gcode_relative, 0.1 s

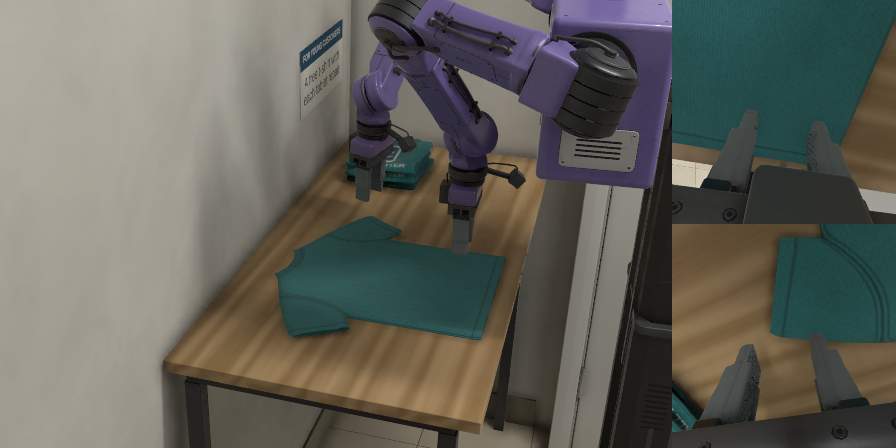R 450 -221 75, 4 -5 -100, 32 95 -4, 44. L 244 -60 63, 0 0 -100, -6 -100 0, 44. Base. Camera 144 1451 842, 20 -87 -45, -97 -22 1

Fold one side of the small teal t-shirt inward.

T1 G91 G1 X0.2 Y1.7 Z-4.2 A0.5 B0.5 C2.0 S41.2
T2 G91 G1 X-8.6 Y-7.7 Z-2.0 A0.0 B0.0 C0.0 S40.3
